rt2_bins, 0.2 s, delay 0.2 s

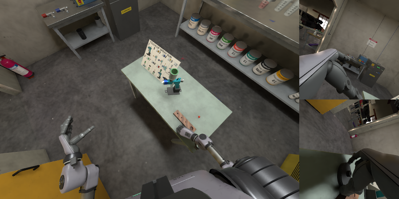R 201 -319 17, 54 -22 -81, 47 88 7, 42, tips 14 6 125, 24 83 126, 5 44 71, -11 40 62, -27 38 56. L 383 286 451, 78 -52 -36, -61 -76 -22, 96, tips 15 12 123, 26 -105 124, 5 -106 125, -16 -106 122, -40 -102 103. Base. Head -18 69. Camera 213 -17 958, 34 -11 -93, -31 -95 0

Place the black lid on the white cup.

0 128 128 141 128 128 128 182 128 128 128 128 128 128 128 128 126 128 129 126 128 128 128 128 128 128 128 128 128 0 128 128 128 128 128 128 128 128 128 128 128 128 128 128 128 128 128 128 128 128
